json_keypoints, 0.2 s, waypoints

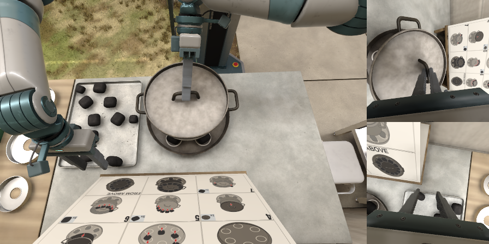R 760 -492 899, 26 0 -97, 0 -100 0, 55. L 571 -206 969, 64 -8 -77, 77 2 64, 11. Camera 824 -205 1426, -34 -2 -94, 2 100 -3
{"right": {"points": [728.5, -492.6, 1014.5, 759.5, -454.9, 898.6, 759.7, -529.6, 898.5]}, "left": {"points": [494.2, -196.2, 1060.3, 582.6, -205.7, 978.3, 559.1, -206.3, 958.7]}}

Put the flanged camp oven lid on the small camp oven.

{"right": {"points": [728.4, -492.3, 1014.6, 759.4, -454.7, 898.8, 759.7, -529.4, 898.6]}, "left": {"points": [493.4, -195.8, 1061.2, 588.0, -205.1, 984.4, 552.2, -206.0, 954.5]}}
